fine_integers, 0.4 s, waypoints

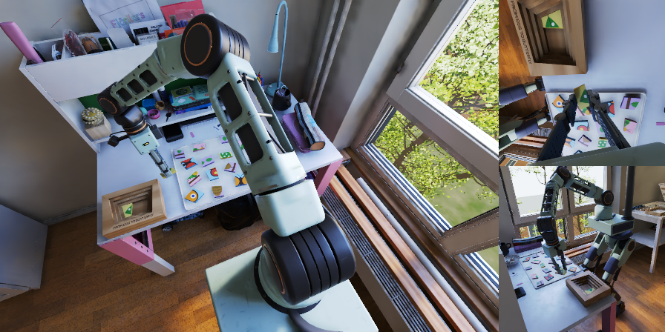R 501 222 87, -20 -11 -97, 96 17 -21, 25. Base. Head -22 55. Camera -13 108 728, 53 -21 -82, -37 -93 0
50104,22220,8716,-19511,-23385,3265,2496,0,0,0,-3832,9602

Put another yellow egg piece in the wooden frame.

46591,28275,8699,-11745,-28566,4581,2217,-12,24,1,-3839,9601
